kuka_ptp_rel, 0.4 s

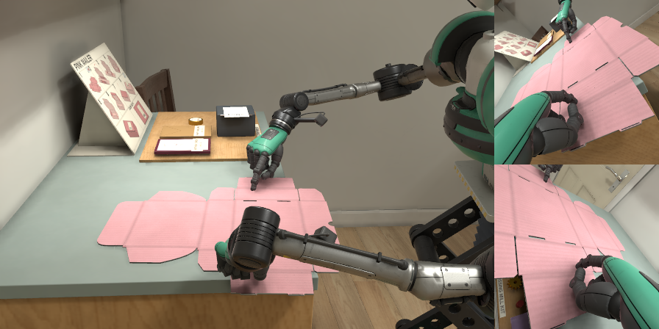R joints 52 55 -59 102 83 -46 -25, 511 -138 851, 7 12 -99, 53 84 14, 0, tips 33 78 95, 28 110 121, 5 40 64, -10 37 59, -22 37 54. L joints 24 48 -7 86 91 -83 -69, 482 316 850, 5 -15 -99, -31 94 -15, 0, tips 32 -78 94, 28 -111 121, 5 -40 64, -10 -38 59, -22 -37 55. Torso joints 253. Base. Camera 382 1003 1347, 14 -92 -36, -99 -16 1

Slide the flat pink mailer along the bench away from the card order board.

R: PTP_REL {A1 -0.03, A2 -0.15, A3 -0.07, A4 0.81, A5 0.99, A6 -0.77, A7 -1.79}
L: PTP_REL {A1 -9.42, A2 2.80, A3 6.07, A4 7.08, A5 1.82, A6 2.87, A7 2.32}
